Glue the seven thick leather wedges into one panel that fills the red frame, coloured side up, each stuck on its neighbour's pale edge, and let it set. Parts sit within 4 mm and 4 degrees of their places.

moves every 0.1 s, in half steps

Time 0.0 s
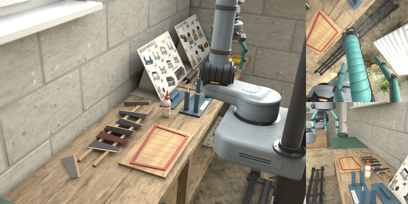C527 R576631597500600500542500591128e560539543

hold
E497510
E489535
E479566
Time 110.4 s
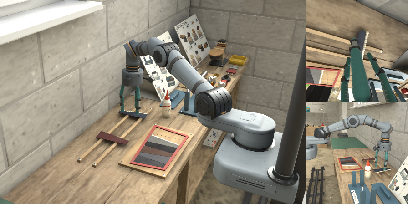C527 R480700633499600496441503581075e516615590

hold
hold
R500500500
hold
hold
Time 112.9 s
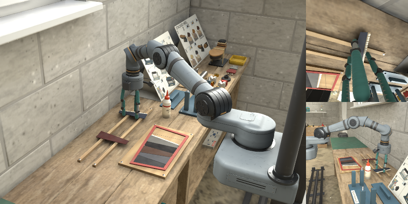C527 R480705633499600496441502581064e515617590

R501474498
R507466492
R513466482500502500500
R527478463499504502500
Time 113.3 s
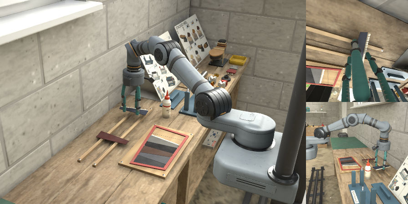C527 R481698631498600497442502581064e517611587

R541492443497504500500e519454445
R550498430497504500500e524450436
R557500419498506499500e528446431
R562500419498506499500
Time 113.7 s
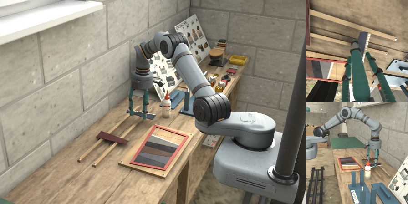C527 R491698617496600496445501583064e522600574

R562500419497506500500
R561498418496506499500
R561500418496506499500
R559500419496506499500
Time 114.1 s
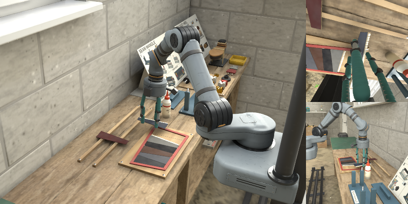C527 R505698599494600495449501586064e531589560

R558500421496506499500
R552500428498506499500
R544502440498504499500
R530508460
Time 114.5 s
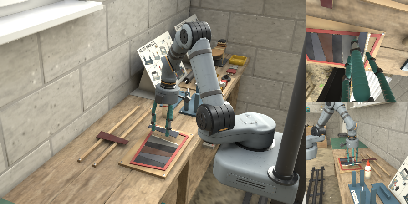C527 R516698583493600495453501588064e538583548

R516514479496502499500
R505514494
R501512498
hold
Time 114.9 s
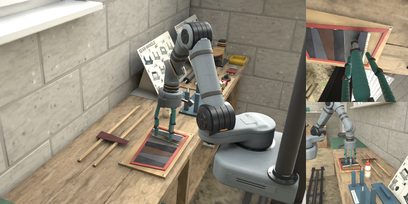C527 R519701580494600493454503588064e538583549

R500502500
hold
hold
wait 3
R500506500
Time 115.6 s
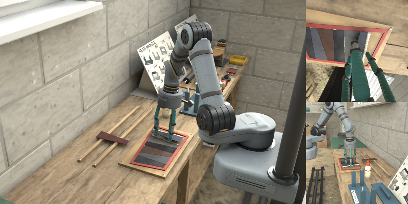C527 R519701580493600493453503588064e538583549

R500512503503500500500
R500512503
R500510500
R501506498
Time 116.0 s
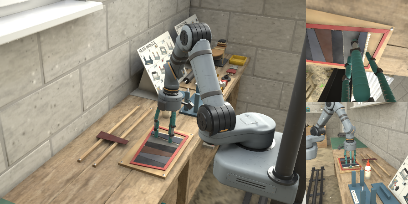C527 R519704581494600494453502588064e538584550

R501504498
R501500498
R503500500
R503500500498500499500
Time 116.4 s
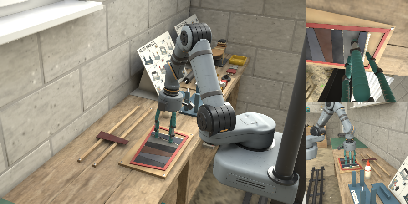C527 R519704581494600494454502589064e538585550

R502502501498500496500
hold
R501500498
hold
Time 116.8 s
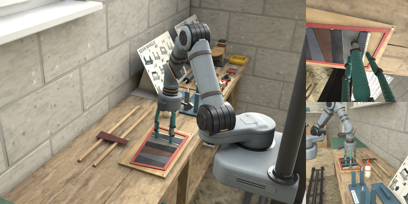C527 R519704581495600494453503588064e537585550

hold
hold
R500500497498502499500
hold
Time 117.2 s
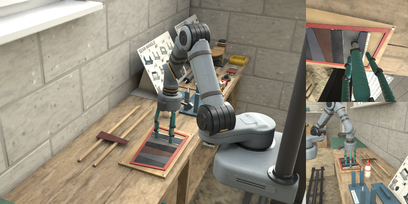C527 R519704580496600493454504589064e537585550

hold
hold
R501500498500500500510
R501500498500500500506
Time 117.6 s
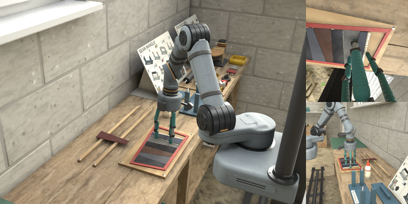C527 R519704580496600493454504589069e537585550

hold
hold
R500500503
R502500504
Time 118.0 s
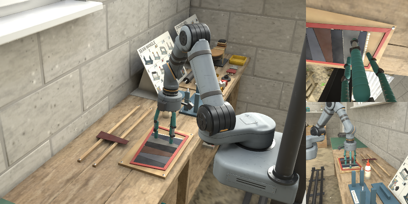C527 R519704581496600493454504589070e537585550

R503500505
R503500505
R502494504
R502484501
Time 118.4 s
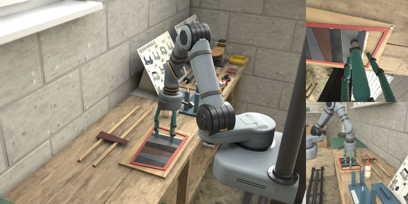C527 R520703581496600493454504589070e538585551

R502482501
R500490500
R499496502
hold
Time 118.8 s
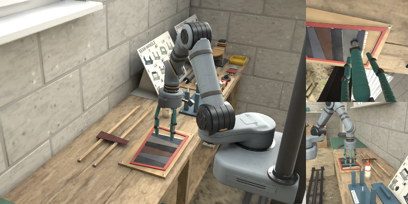C527 R520701582496600493454504589070e538583550

R500500500
hold
hold
R497486500
R491474498500500500497
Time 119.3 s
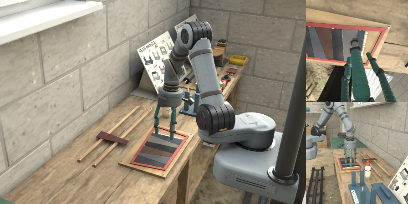C527 R519699582496600494454504589070e538583549

R474480496501498498500
R451494495501494498500
R426500494501492498500
R409500492503492500500e454520489
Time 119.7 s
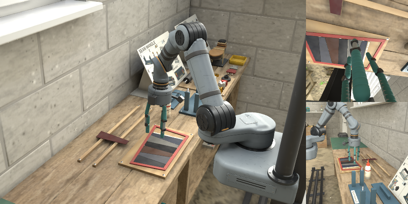C527 R507697580497600494450503587067e533583547

R401500489504490498500e448526484
R398500486504490498500
R397500490503490500500
R399502492503490500500
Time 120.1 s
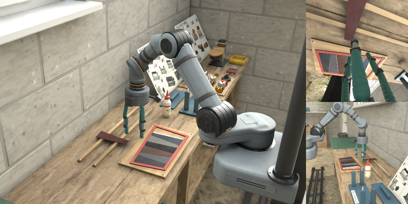C527 R484697578500600496444503583067e521590545

R402500491504490501500
R406500490504490501500
R424500493502492501500
R446504495502496501500
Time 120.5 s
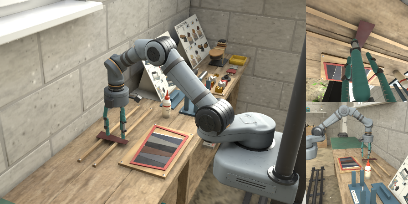C527 R466697576501600499438502579067e509597545

R472510499500498503500
R490516499500498503500
R497514500
hold
